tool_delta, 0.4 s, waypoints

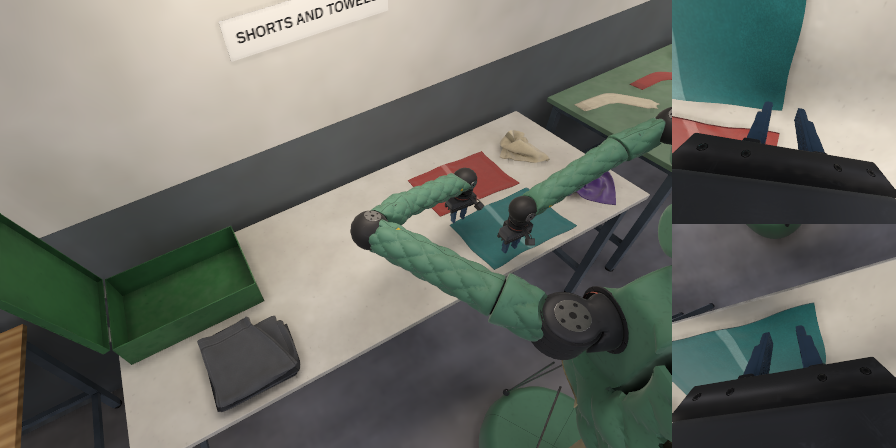R 515 1225 902, 1 100 0, -91 1 -42, 34. L 361 1233 1074, 0 100 -1, -92 -1 -39, 33. Base. Camera 1317, -8 75 66, 99 11 0

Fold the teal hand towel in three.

R495540536499500495500 L479484528500499493500 B500500500
